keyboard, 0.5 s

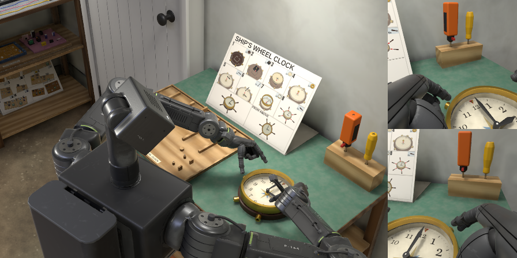R 270 1166 1132, -34 77 54, 85 0 53, 81, tips 13 -11 103, 19 87 105, 5 89 105, -8 34 55, -18 33 50. L 186 1167 1260, 35 77 -54, -84 0 -54, 56, tips 13 7 104, 13 -85 105, 5 -37 63, -8 -33 56, -18 -33 50. Base. Camera 2054, 0 63 78, 100 1 0

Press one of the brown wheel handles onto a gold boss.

R> a4 f1 w6 k1 q3 l2 x12 thumb -1 11 1 index 1 -7 1 middle 0 -10 0 L> a29 f2 w17 i5 q7 j6 x30 thumb 1 -22 0 index 0 22 0
